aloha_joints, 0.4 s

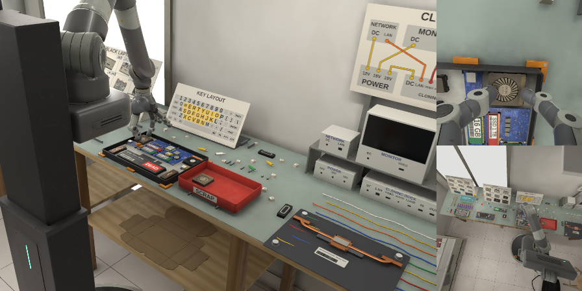R joints -35 57 -9 104 15 24 7, 515 243 42, 0 0 -100, 100 -3 0, 33, tips 0 -30 176, 30 124 158, 0 26 179, -30 123 158. Torso joints 908. Base. Camera -566 -876 768, 74 50 -45, 59 -81 6
[-0.614, 0.993, -0.149, 1.812, 0.256, 0.414, 0.118, 0.21, 0.000, -0.030, 0.176, 0.030, 0.124, 0.158, 0.000, 0.026, 0.179, -0.030, 0.123, 0.158, 0.908, 0.000, 0.000, 0.000]

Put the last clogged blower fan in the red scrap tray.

[-0.617, 0.970, -0.153, 1.827, 0.250, 0.426, 0.116, 0.12, 0.000, 0.006, 0.160, 0.030, 0.110, 0.168, 0.000, -0.024, 0.150, -0.030, 0.110, 0.169, 0.908, 0.000, 0.000, 0.000]
